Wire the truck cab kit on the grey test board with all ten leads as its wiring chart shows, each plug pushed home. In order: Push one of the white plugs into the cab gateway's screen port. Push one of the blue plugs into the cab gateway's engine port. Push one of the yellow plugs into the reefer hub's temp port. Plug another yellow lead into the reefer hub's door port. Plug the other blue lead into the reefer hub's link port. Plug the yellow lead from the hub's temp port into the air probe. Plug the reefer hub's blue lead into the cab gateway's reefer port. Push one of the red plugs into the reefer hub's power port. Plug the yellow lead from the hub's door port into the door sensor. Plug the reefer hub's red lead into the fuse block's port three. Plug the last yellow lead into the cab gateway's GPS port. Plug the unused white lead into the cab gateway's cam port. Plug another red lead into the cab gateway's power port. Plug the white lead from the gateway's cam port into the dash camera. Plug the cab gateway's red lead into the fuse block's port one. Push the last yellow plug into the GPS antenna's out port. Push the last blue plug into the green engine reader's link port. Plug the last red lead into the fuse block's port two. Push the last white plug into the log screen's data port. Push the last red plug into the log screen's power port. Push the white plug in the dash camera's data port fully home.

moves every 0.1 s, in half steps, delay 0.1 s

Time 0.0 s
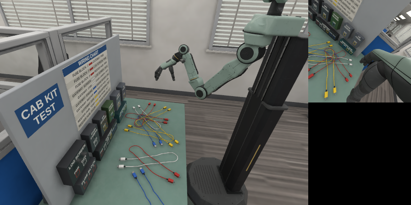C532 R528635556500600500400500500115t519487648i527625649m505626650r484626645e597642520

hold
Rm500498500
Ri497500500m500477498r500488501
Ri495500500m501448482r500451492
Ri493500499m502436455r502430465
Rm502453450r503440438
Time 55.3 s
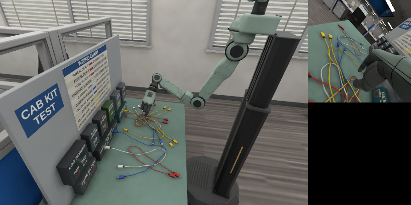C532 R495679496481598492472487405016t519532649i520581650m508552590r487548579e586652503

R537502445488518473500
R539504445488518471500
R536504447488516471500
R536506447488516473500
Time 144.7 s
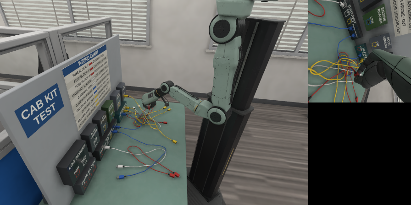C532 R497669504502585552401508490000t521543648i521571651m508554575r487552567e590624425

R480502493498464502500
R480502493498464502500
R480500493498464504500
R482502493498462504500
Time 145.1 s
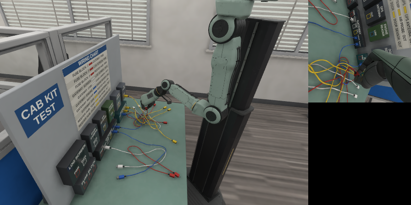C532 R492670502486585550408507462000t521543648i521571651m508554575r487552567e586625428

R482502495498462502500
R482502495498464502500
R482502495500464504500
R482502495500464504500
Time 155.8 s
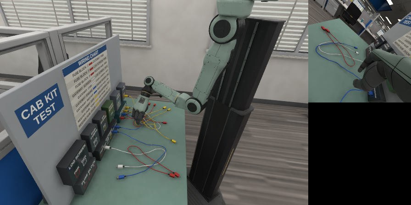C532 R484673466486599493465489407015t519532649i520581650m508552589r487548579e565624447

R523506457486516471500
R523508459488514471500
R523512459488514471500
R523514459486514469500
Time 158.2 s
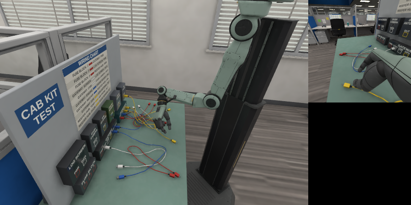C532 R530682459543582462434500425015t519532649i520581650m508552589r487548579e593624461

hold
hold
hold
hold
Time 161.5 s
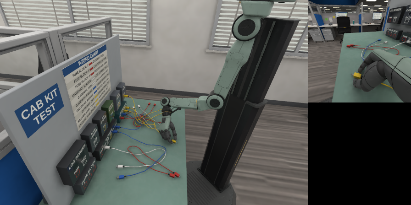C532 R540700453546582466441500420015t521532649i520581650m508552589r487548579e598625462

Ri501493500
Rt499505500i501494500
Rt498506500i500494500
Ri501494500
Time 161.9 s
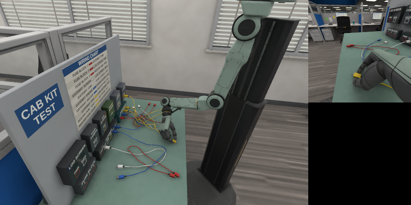C532 R540700453546582466441500420009t521535649i521574651m508552589r487548579e599625462

Rt498507499i501494500
Rt498505499
Rt499517495i502486495m500500499r500500499
Rt501531488i505473487m500500496r500500496
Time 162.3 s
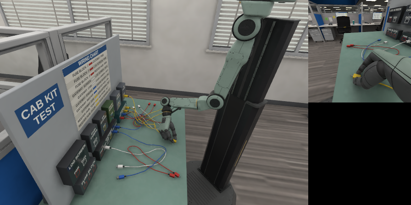C532 R540700453546582466441500420004t522537650i522569651m508552589r487548579e599625462

Rt503541481i508463479
R500502498t502540482m500500496r500500496
Rm500500496r500500497
Rm500500496r500500497
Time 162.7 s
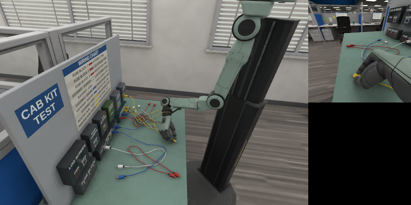C532 R540701453546582466440500420001t522540649i522568650m508552585r487548575e599625462

Rm500500496r500501497
Rm500500496r500501497
hold
R500492500m500500497r500501497
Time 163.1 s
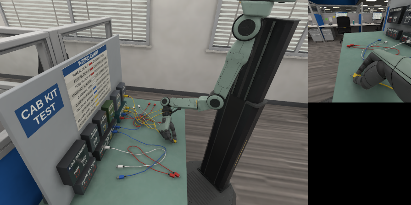C532 R540701453546582466440500420001t522540649i522568650m508553580r487549571e599625462

R500472500
R496454504500506500500t502532487i506468485m500501497r500501497
R488446507502514500500t502525491i505475489r500501498
R479448513502522498500t502528490i505472488m500501498r500502499
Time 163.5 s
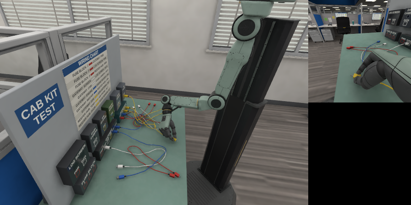C532 R539695453545582465439500421001t521540649i522568650m508553577r487550568e601625461

R473454516500530498500t503531487i506469485
R471460518500536498500t504535485i507465482
R471460520500536498500t504538483i507462480
R473460520502536498500
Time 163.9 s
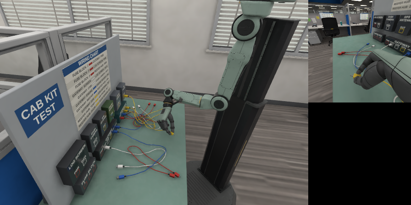C532 R533684456537582457423501436002t521540649i522568650m508554575r487552567e605625459

R473462518502536498500t505538483
R473466518500534500500
R473468518502534500500
R473472520502536498500
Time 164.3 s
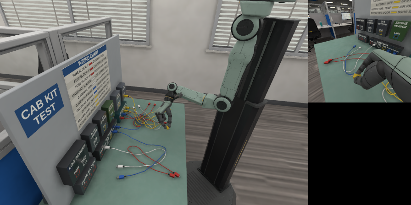C532 R527676460525582449409503459002t521540649i522568650m508554575r487552567e609625456

R473474518502536498500
R473478516502536500500
R473480518502536500500
R473482518502536498500
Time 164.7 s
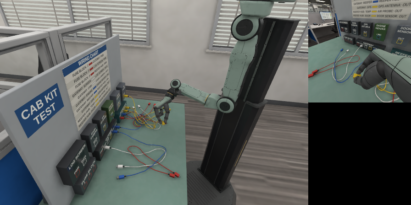C532 R520670465511583445401504486002t521540649i522568650m508554575r487552567e613625453

R473484518502534498500
R471486518502534500500
R471488518502536500500
R473490518502536500500
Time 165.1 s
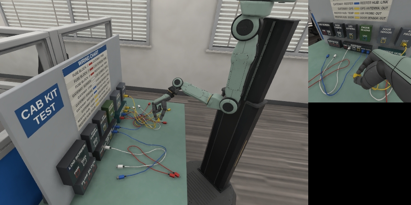C532 R513666469497584445401505513002t521540649i522568650m508554575r487552567e616625451

R473492518502536500500
R473494518502536498500
R473492518502536498500
R475492519502536500500t506538483
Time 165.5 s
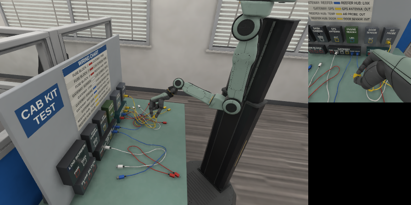C532 R506664473483584449409506540002t521540649i522568650m508554575r487552567e619625450

R475494519502536500500
R475494519502536500500
R475492519502536500500
R473492518502536500500
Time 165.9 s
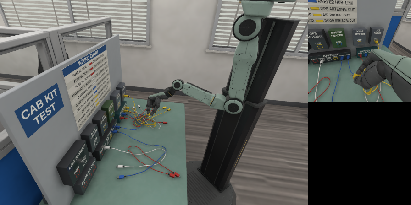C532 R500663477472585455421506561002t521540649i522568650m508554575r487552567e620624451

R473494518502536502500
R473494518502536502500
R471492518502536502500
R471494518502536502500
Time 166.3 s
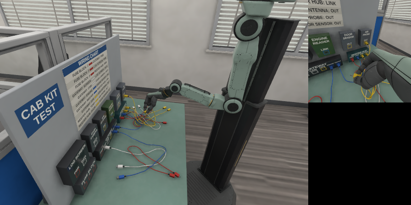C532 R493661483459585467444505583002t521540649i522568650m508554575r487552567e619625454

R471496518502536502500
R471496518502536502500
R471496518502536502500
R471496518502536502500
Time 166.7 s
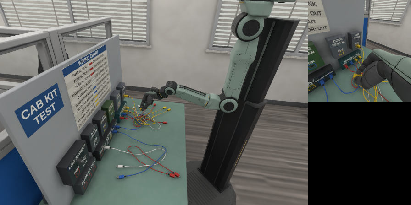C532 R486660488450584480469503595002t521540649i522568650m508554575r487552567e612625456

R473498518502534502500
R473498516502534504500
R473496516502536504500
R463496516502532502500t507538483
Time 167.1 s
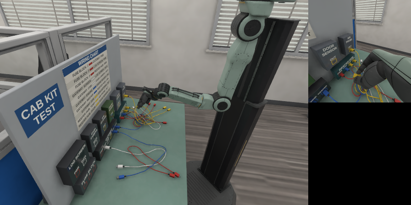C532 R480659492444583496495502600002t521540649i522568650m508554575r487552567e602625457

R445498513502522502500
R435502512502512502500
R437508510502506500500t505534485i507466482
R445508509t504538483i507462480
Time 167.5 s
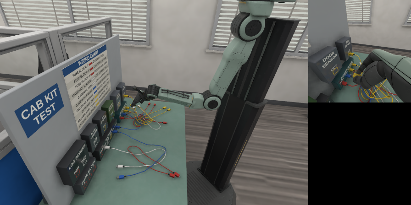C532 R468659496443582507513501599002t523540649i522568650m508554575r487552567e586623458

R458506505
R474502504
R490500501
Rt502535485i507465482
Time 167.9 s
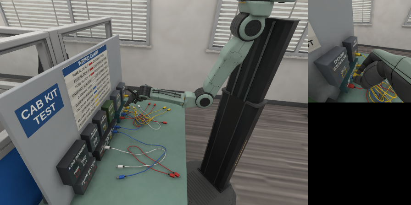C532 R459660498443582508514500599002t524540649i522568650m508554575r487552567e576620458

Rt501528489i505471486m500501499r500500499
Rt501521493i504478491r499501498
Rt500517495i503481493r500500499
hold
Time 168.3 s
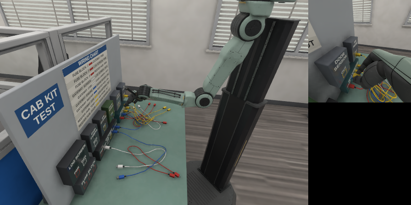C532 R459660497443582508514500599002t524540649i522568650m508555575r487552567e576620458

Rt500518494m500499501
hold
hold
hold
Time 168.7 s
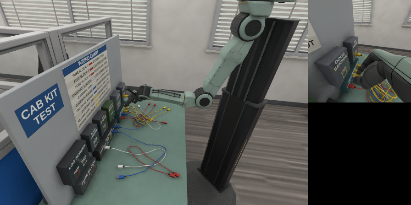C532 R458660497443582508514500599003t523539649i522568650m508554575r487552566e576620458

hold
R484502503498498496500
R469502508498496494500
R474500506500496496500t501520493i504479491r500500501
R486502503500498498500t500519494i503480492
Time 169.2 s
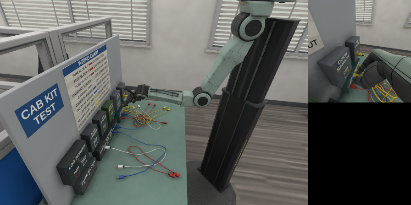C532 R455661498445583507513500599003t523539649i522568651m508554575r487552566e572619459

R490498501i503481492
R492498500i503481493
R490500499
R488500501
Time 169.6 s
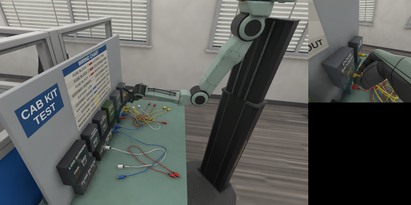C532 R453661499446584506512500599003t523539649i522568650m508554575r487552567e570618459

Rt501520494i504479492
hold
Rt503524492i505475489
Rt503528490i505471487
